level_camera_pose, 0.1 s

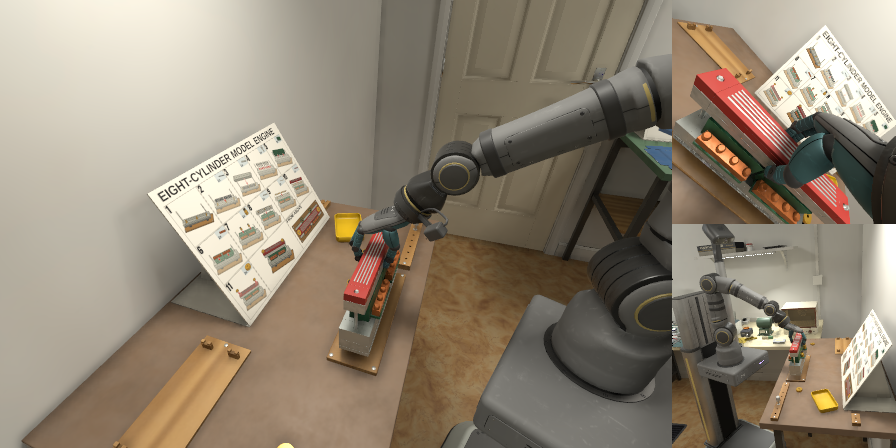R 65 384 473, 0 100 0, -94 0 35, 28, tips 13 19 104, 20 60 105, 6 60 105. Base. Camera 521, -1 54 84, 100 1 0
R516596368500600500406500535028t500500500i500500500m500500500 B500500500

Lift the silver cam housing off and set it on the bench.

R516596368500600500406500535013t502526491i499487496m499486495
